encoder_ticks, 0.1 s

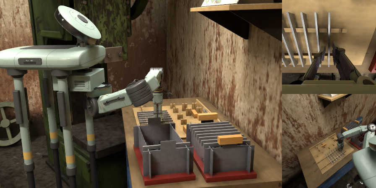R joints 44 109 -72 135 -64 89 75, 500 150 70, 0 0 -100, 32 -95 0, 21. Torso joints 611. Base. Camera 775 -1408 630, -22 94 -26, 98 22 -3
2552,3284,1233,3582,1321,3063,2897,21,611,0,0,2048

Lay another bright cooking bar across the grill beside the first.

2552,3282,1228,3585,1316,3059,2897,21,611,0,0,2048
